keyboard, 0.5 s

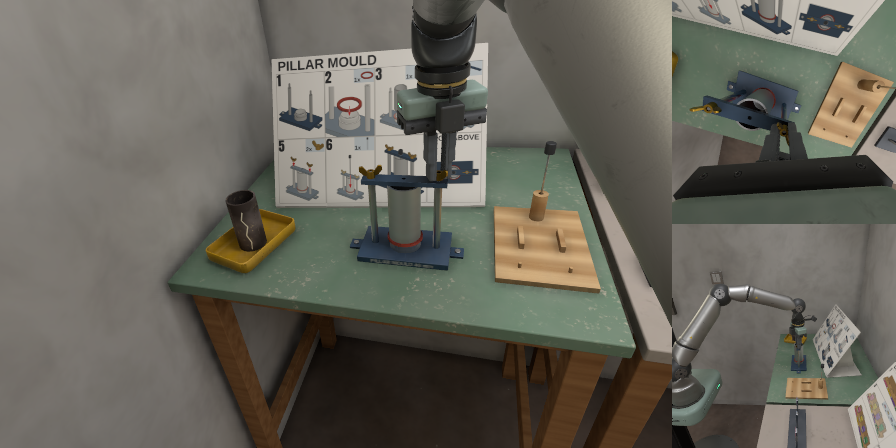R 120 304 555, 0 100 0, 99 0 13, 11. Camera 460, -6 57 82, 99 11 0

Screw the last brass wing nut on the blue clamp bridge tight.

> z31
